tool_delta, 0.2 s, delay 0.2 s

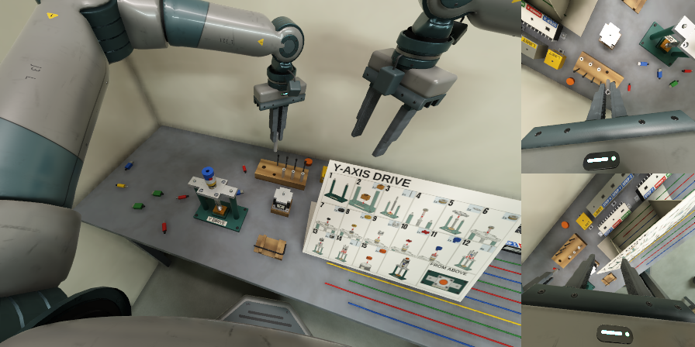R 244 290 339, 0 100 0, 36 0 -93, 61. L 49 393 479, 0 100 0, -92 0 -39, 11. Base. Head 9 50. Camera 1397, 0 77 64, 100 0 0

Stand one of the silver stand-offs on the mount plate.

R500500500 L512545393500500550489 B500500500 E500499
